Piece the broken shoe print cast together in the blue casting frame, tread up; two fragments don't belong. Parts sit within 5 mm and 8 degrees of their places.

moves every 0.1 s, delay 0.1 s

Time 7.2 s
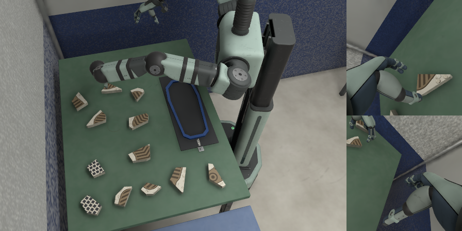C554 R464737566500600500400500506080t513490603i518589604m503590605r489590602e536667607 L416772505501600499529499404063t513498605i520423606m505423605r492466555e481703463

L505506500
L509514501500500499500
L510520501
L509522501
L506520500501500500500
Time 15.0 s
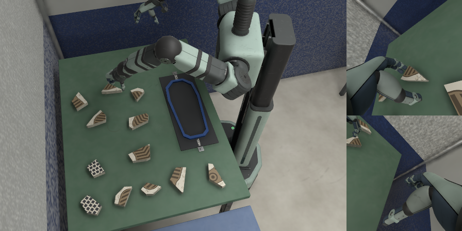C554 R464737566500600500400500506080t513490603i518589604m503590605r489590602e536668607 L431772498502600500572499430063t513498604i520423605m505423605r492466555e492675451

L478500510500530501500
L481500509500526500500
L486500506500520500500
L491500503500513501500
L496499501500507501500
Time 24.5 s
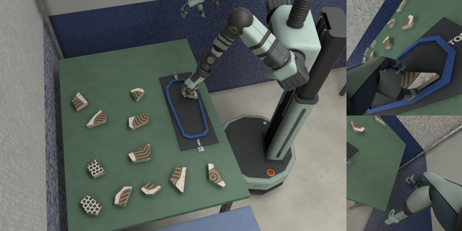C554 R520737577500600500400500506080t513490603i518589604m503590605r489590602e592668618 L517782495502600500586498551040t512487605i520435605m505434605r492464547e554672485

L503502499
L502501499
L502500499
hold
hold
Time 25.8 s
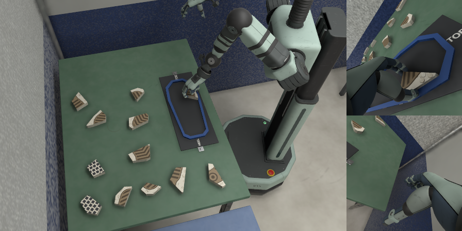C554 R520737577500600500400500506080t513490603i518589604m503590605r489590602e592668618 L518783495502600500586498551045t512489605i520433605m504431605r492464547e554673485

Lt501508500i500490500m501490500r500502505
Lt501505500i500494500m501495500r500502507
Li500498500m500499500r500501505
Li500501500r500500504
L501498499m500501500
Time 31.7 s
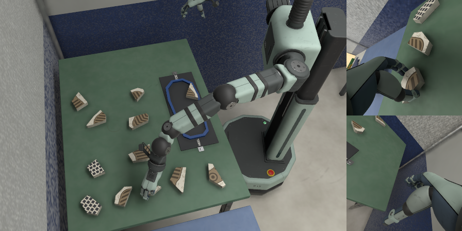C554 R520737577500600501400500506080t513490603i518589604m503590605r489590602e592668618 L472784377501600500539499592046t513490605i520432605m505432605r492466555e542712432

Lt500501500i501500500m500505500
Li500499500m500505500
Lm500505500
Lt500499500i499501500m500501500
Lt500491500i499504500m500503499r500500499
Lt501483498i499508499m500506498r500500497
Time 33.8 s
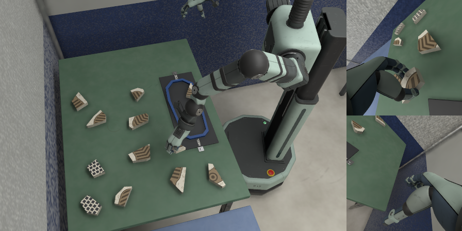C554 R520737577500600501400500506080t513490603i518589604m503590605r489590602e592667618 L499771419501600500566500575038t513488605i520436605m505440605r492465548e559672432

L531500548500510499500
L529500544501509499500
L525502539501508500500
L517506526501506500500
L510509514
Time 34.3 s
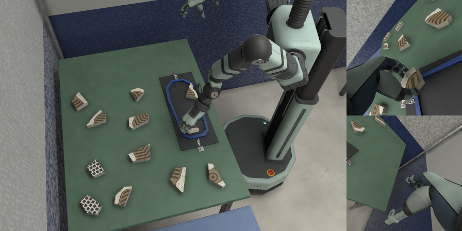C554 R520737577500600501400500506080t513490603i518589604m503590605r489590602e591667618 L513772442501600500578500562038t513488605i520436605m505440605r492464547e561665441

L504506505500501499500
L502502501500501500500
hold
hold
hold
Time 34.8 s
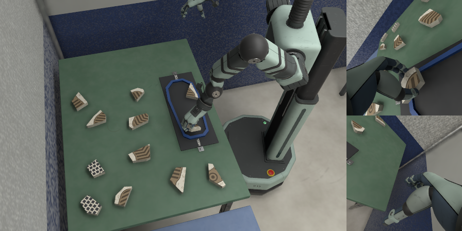C554 R519737577500600501400500506080t513490603i518589604m503590605r489590602e591667618 L515775444501600500580499561038t513488605i520436605m505440605r492464547e559666443

hold
L500500499
hold
L500499499
hold
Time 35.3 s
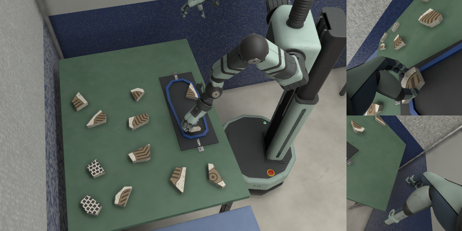C554 R519737577500600501400500506080t513490603i518589604m503590605r489590602e591667618 L515775444501600500580499561038t513488605i520436605m505440605r492464547e559666443

hold
hold
L502502499500499500500
L503504499
L502505499500499500500
L502505499
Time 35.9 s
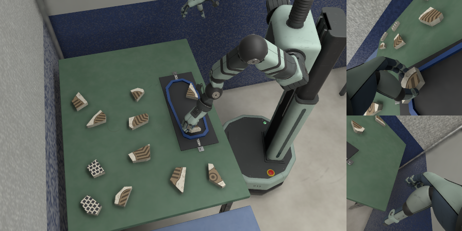C554 R520737577500600501400500506080t513490603i518589604m503590605r489590602e591667618 L515776444501600500579499561038t513488605i520436605m505440605r492464547e558666443

L501506499
L501507500
L501508500
L501509499
L500507498
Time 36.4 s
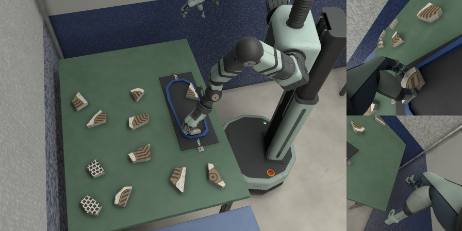C554 R520737577500600501400500506080t513490603i518589604m503590605r489590602e591667618 L515780443501600500579499562038t513488605i520436605m505440605r492464547e556669443

L500504497
L500502497
hold
L501500498
hold
hold
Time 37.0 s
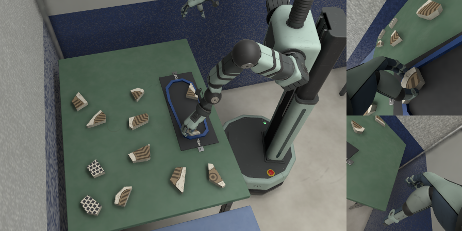C554 R520737577500600500400500506080t513490603i518589604m503590605r489590602e592667618 L514782443501600500579499562038t513488605i520436605m505440605r492464547e554671442

Lt500485498i499508499m500507499
Lt500495500i500503500m500502500
Lt500501500i500499500m500499500
hold
Li500499500
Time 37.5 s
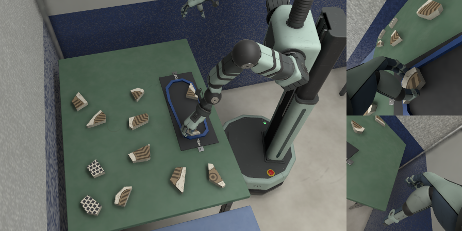C554 R520737577500600500400500506080t513490603i518589604m503590605r489590602e591667618 L514782442501600500579499562041t514490605i520435605m505439606r492464547e554671442

Lt499500500i500499500m500499500
Lt499502500i500497500m500497500
Lt499506500i500494500m500491500r500501502
Lt499507500i500493500m500489500r500501504
Lt499503500i500496500r500502505
L500498500t500499500r500501505
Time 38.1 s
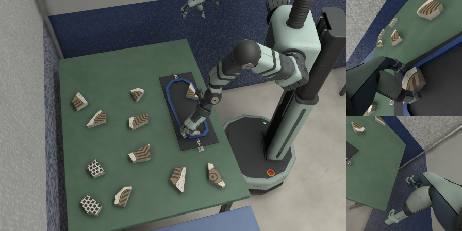C554 R520737577500600501400500506080t513490603i518589604m503590605r489590602e591667618 L515782442501600500579499562056t513496605i520428605m505429606r492465550e554671442

L500491500r500500504
L500482499501500500500r500500503
L497475491501504500500e522486480
L493473480500508500500e528488468
L487482465500513501500
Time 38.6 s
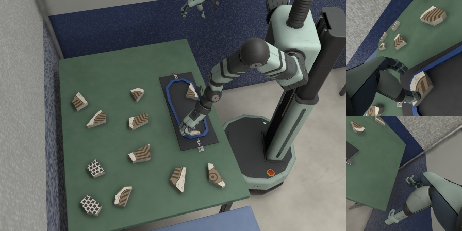C554 R520737577500600500400500506080t513490603i518589604m503590605r489590602e592667618 L513774440501600501581498559055t513495605i520427605m505427605r492466555e560667439

L482493454500516501500
L479499449500518500500
L479500449499519500500
L480500451499519500500
L480500451499519500500
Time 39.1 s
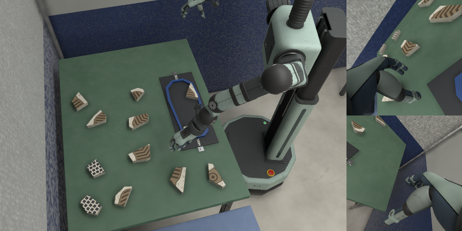C554 R519737577500600501400500506080t513490603i518589604m503590605r489590602e591667618 L503771416502600501595498532055t513495605i520427605m505427605r492466555e574671416

L480500451499519500500
L480500451499519501500
L480500451500519501500
L481499452500518500500
L483498456499516500500
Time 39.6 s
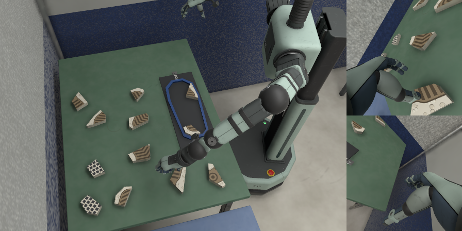C554 R520737577500600501400500506080t513490603i518589604m503590605r489590602e591667618 L491772390502600501600498497055t513495605i520427605m505427605r492466555e573684407

L486498463499514501500
L491498474499510501500
L495499483499506501500
L498498492
hold
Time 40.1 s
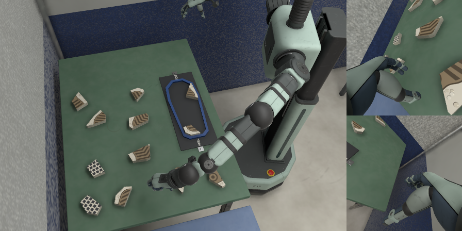C554 R519737577500600501400500506080t513490603i518589604m503590605r489590602e592667618 L485772374502600500597498477055t513495605i520427605m505427605r492466555e566702405

L501498501500500500500
hold
hold
hold
hold
L502498502
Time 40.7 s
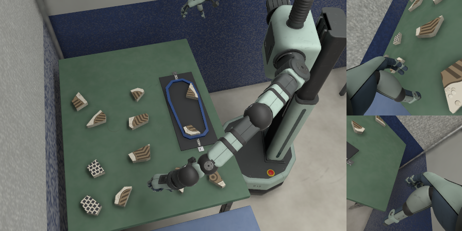C554 R519737577500600501400500506080t513490603i518589604m503590605r489590602e592667618 L485772374502600501597498477055t513495605i520427605m505427605r492466555e565704405

L502498503
hold
L501498502
hold
hold
B503501500
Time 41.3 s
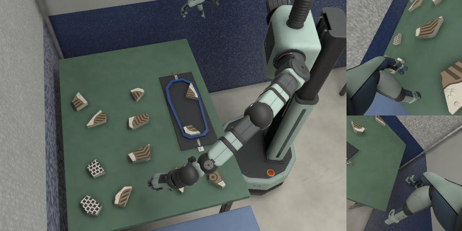C554 R520737577500600501400500506080t513490603i518589604m503590605r489590602e592667618 L485772375502600501597498477055t513495605i520427605m505427605r492466555e565703405

B511503500
B524506500
B535508500
B543510501
B548511501
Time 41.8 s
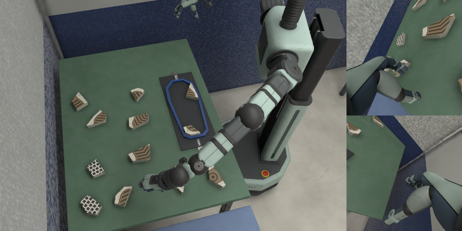C554 R509737575500600501400500506080t513490603i518589604m503590605r489590602e582667617 L474771373501600500597499477055t513495605i520427605m505427605r492466555e556703403

B548512501
B544511500
B537509500
B527506500
B515504500
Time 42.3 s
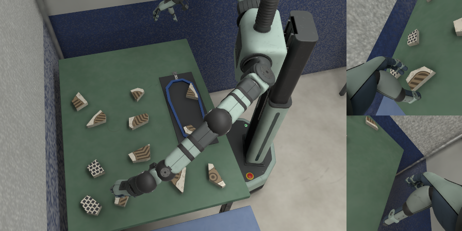C554 R484737570500600501400500506080t513490603i518589604m503590605r489590602e559667613 L450772368502600501597498477055t513495605i520427605m505427605r492466555e533703399

hold
hold
hold
hold
hold
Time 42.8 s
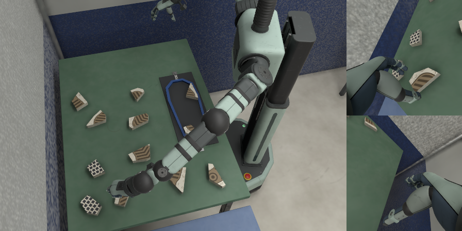C554 R484736570500600501400500506080t513490603i518589604m503590605r489590602e555667612 L449771368501600501597499477055t513495605i520427605m505427605r492466555e529702398

hold
hold
hold
hold
hold
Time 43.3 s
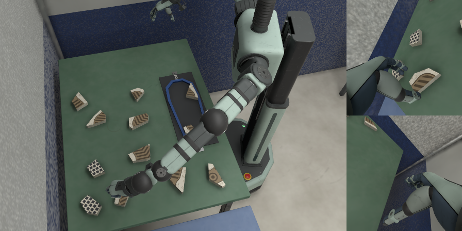C554 R483737570500600501400500506080t513490603i518589604m503590605r489590602e555667612 L448772368502600501597498477055t513495605i520427605m505427605r492466555e529703398

L498506504t500502500i500498500m500498500
L495513507
L495519508
L497521506500500501500
L499519503
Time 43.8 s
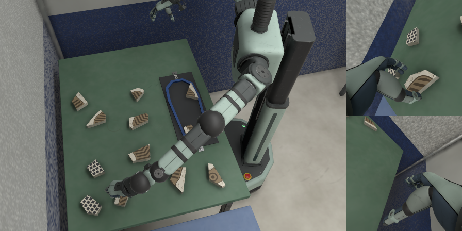C554 R483737570500600501400500506080t513490603i518589604m503590605r489590602e555667612 L446778370502600501597498477059t513496605i520425605m505425605r492466555e527706399

L501514501
L502507501
hold
hold
hold
Lt500499500i500503500m500503500
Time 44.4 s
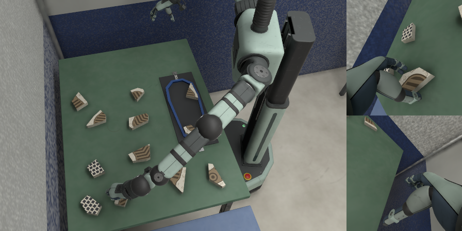C554 R483737570500600501400500506080t513490603i518589604m503590605r489590602e555667612 L446784371501600501597499477059t513497605i520425605m505425605r492466555e526711399

Lt500497500i500505500m500505500
hold
Lt500497500i500505500m500505500
Lt500497500i500505500m500505500
Li500505500m500505500
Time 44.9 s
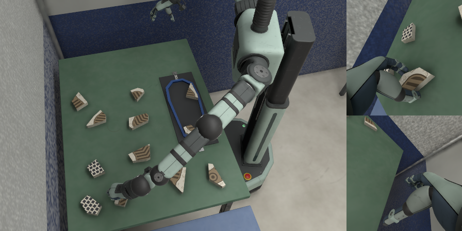C554 R483737570500600501400500506080t513490603i518589604m503590605r489590602e555667612 L446784370501600501597499477049t513493605i520432605m505431605r492466555e526711399

Lt500497500i500505500m501505500
Lt500497500i500505500m501505500
Lt500497500i500505500m500501500
Lt500502500i500506500
Li500506500
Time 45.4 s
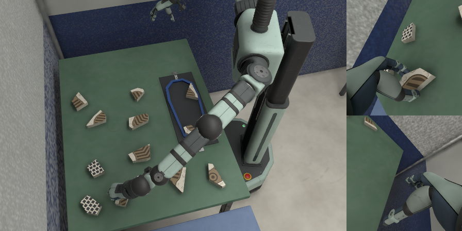C554 R483737570500600501400500506080t513490603i518589604m503590605r489590602e555667612 L446784370501600501597499477042t513491605i520439606m505435606r492466555e526711399

Lt500496499i499502499m500503499
Lt500486499i499503499m500506499r500500498
Lt501479497i499506498m500509497
L501493501t501480497i499508498m500509497r500500497
L501485502t501480497i499510498m500511497
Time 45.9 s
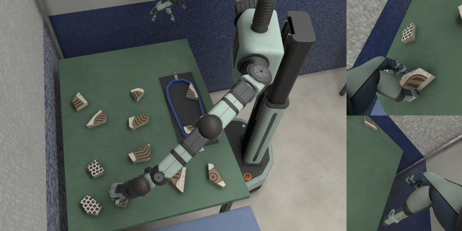C554 R483737570500600501400500506080t513490603i518589604m503590605r489590602e555667612 L446784370501600501597499477038t513490605i520441605m505437605r492466554e526711399

L502475507r500500498
L505468514r500500498
L509472527500499500500r500500498
L515485542500498500500
L519494551500498500500r500500498
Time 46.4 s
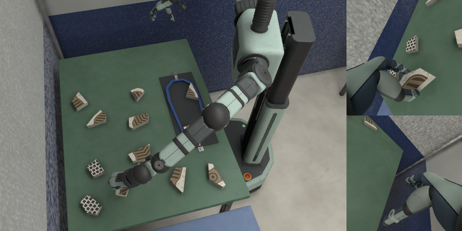C554 R483737570500600501400500506080t513490603i518589604m503590605r489590602e555668612 L448772378501600500598499478038t513490605i520442605m505437605r492466550e529697399

L521497554500498499500
L521499554501498499500e511474508
L520499554501498500500r500499499e509478508
L520498554e505480510
L520498553500498500500e502482513
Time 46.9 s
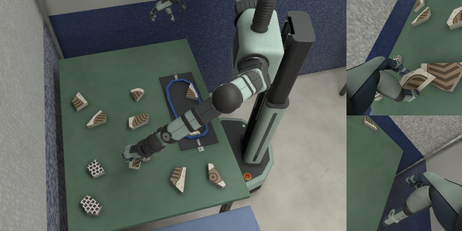C554 R483737570500600501400500506080t513490603i518589604m503590605r489590602e555668612 L459771406501600500598499482038t513490605i520442605m505437605r492466548e536679403

L520498554501498499500r500499499e499484515
L520498554501498499500e497485516
L519498554
L520499553500498500500
L520499553
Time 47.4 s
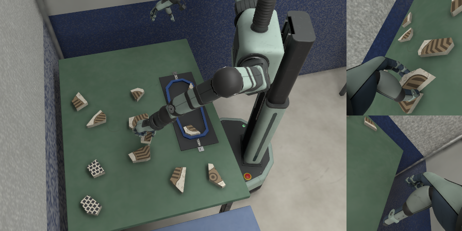C554 R483737570500600501400500506080t513490603i518589604m503590605r489590602e554667612 L469771434501600500599499485038t513490605i520442605m505437605r492464547e536670411

L520498554501498500500
L520498553501498500500
L520498553
L521498554501498500500
L521498554
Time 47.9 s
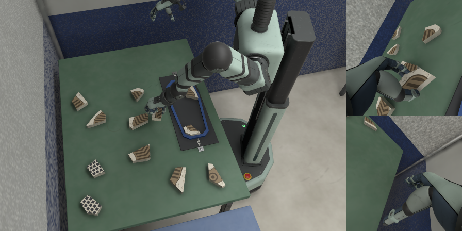C554 R483737570500600501400500506080t513490603i518589604m503590605r489590602e554667612 L479771462501600500599499489038t513490605i520442605m505437605r492464547e529663430

L520498553501498499500
L520498553501498499500
L521499553t502479496r500499499
L521499551500498500500
L520500548e511504548
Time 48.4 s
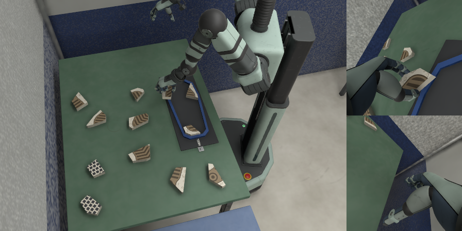C554 R483737571500600501400500506080t513490603i518589604m503590605r489590602e554667612 L489771490502600500600498492038t513490605i520442605m505437605r492464547e527658463

L518502542501498500500e501509530
L513505531e491513516
L507509517501499500500e485515508
L503509506e486513502
L501504501e492507500
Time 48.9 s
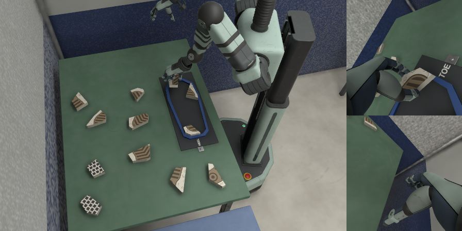C554 R483737571500600500400500506080t513490603i518589604m503590605r489590602e554667612 L496774507501600500600499495038t514490604i520441606m505437605r492464546e527663479

L501500500500500500500e497503499
hold
hold
L502502494
L503504490500501500500
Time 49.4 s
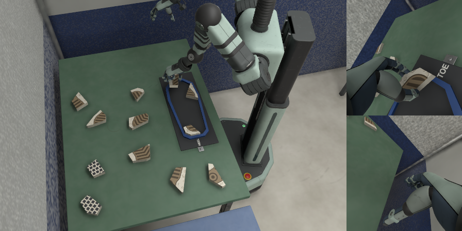C554 R483737571500600500400500506080t513490603i518589604m503590605r489590602e555667612 L496775507501600500600499495038t514490604i520441606m505437605r492464546e525665479

L503505490
L502504491500501500500
hold
L502500498
hold
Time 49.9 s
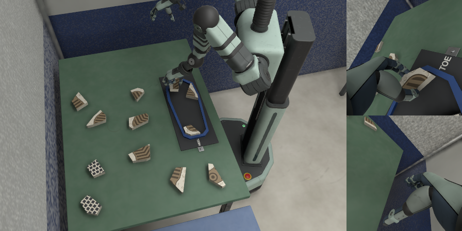C554 R483737571500600500400500506080t513490603i518589604m503590605r489590602e554667612 L497777503502600500600498493038t514490604i520441606m505437605r492464546e524666478

hold
Lt500480497
hold
L500499498
L500500497
hold
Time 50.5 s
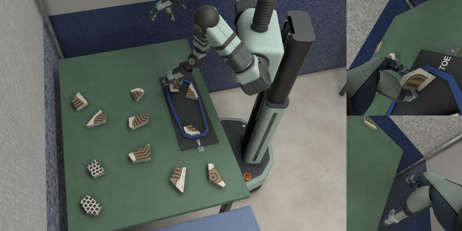C554 R483737571500600500400500506080t513490603i518589604m503590605r489590602e554667612 L497777503502600500600498493038t513490605i520442605m505437605r492464546e524666478

hold
L501499500
L501498501501499500500
L501499501
L501502499
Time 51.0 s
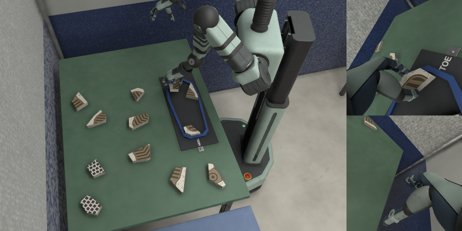C554 R483737571500600500400500506080t513490603i518589604m503590605r489590602e554667612 L496777503502600501600498494038t513490605i520442605m505437605r492464546e523666478

L501505499
L501507499
L500509499
L500509499e489511499
L500507499e487511495
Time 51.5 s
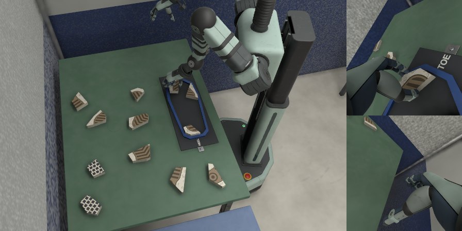C554 R483737571500600500400500506080t513490603i518589604m503590605r489590602e554667612 L496781503502600501600499494038t513490605i520442605m505437605r492464546e522668480

L498504499500499500500e489509494
L498502500e494505496
hold
hold
L501499499
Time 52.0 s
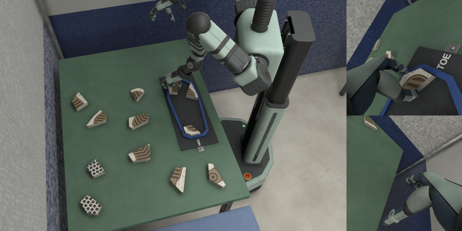C554 R483737571500600500400500506080t513490603i518589604m503590605r489590602e555667612 L495783504502600501600498495038t513490605i520442605m505437605r492464546e518672478

hold
Lt502480497
Lt502485498i499507498m500508498
Lt500495500i500502500m500503500
Lt499500500i500499500m500499500
Lt499500500
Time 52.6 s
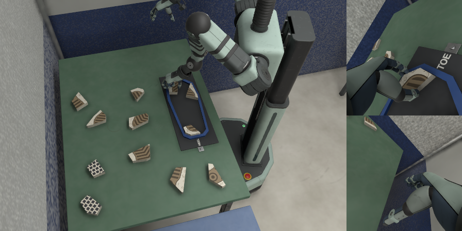C554 R483737571500600500400500506080t513490603i518589604m503590605r489590602e555667612 L495783504502600501600498495039t514491605i520441606m505437605r492464546e518672478

Lt499500500i500499500m500499500
Lt500501500i500499500m500499500
Lt500503500i500497500m500497500
Lt500506500i500492500m500493500r500501503
Lt500506500i500487500m500492500r500502505
